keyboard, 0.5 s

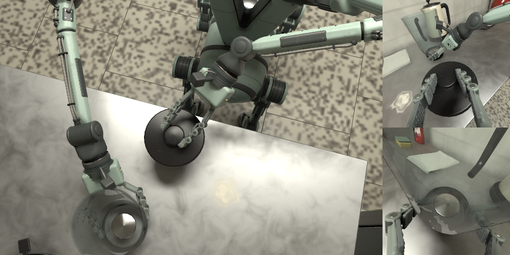R -162 912 15, 30 54 -79, -94 0 -35, 101. L -35 834 227, -61 50 -62, -71 0 70, 49. Camera 1832, 0 96 27, 100 0 0

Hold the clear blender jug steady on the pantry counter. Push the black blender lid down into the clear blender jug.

R> x6 L> a21 r110 s36 q2 x9
